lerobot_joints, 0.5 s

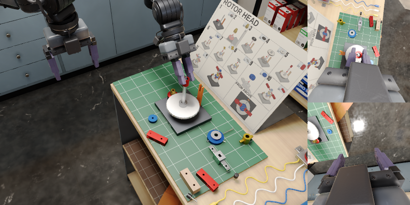R joints 8 -5 -40 91 8 -101 33, 391 29 1127, 0 0 -100, 0 -100 0, 94. L joints -10 6 8 89 -13 -40 7, 485 323 1029, 62 0 -79, 0 -100 0, 20. Torso joints 786. Base. Camera 979 -54 1619, -58 31 -75, 48 88 0
{"right_j1.pos": 8.1, "right_j2.pos": -4.9, "right_j3.pos": -40.3, "right_j4.pos": 91.3, "right_j5.pos": 7.9, "right_j6.pos": -100.7, "right_j7.pos": 32.7, "right_grip.pos": 100, "left_j1.pos": -10.0, "left_j2.pos": 5.7, "left_j3.pos": 8.5, "left_j4.pos": 88.5, "left_j5.pos": -13.4, "left_j6.pos": -40.2, "left_j7.pos": 7.4, "left_grip.pos": 22, "t1.pos": 785.9, "forward.pos": 0.0, "left.pos": 0.0, "turn_left.pos": 0.0}

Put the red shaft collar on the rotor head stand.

{"right_j1.pos": 8.1, "right_j2.pos": -4.9, "right_j3.pos": -40.2, "right_j4.pos": 91.3, "right_j5.pos": 7.9, "right_j6.pos": -100.8, "right_j7.pos": 32.7, "right_grip.pos": 100, "left_j1.pos": -7.4, "left_j2.pos": 5.9, "left_j3.pos": 7.0, "left_j4.pos": 78.2, "left_j5.pos": -10.9, "left_j6.pos": -32.7, "left_j7.pos": 5.3, "left_grip.pos": 0, "t1.pos": 785.9, "forward.pos": 0.0, "left.pos": 0.0, "turn_left.pos": 0.0}
